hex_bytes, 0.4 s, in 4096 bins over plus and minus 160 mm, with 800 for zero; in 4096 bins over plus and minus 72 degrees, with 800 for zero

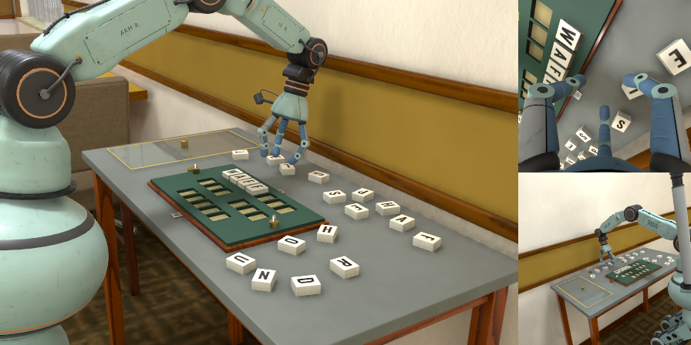R 46 436 1340, -26 95 -17, 80 31 52, 61, tips 0 -39 146, 33 19 147, -33 19 147. Base. Camera 498, 0 34 94, 100 0 0

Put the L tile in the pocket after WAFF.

90E96A8378018AEA0E91A800800800800800800800800800800800800
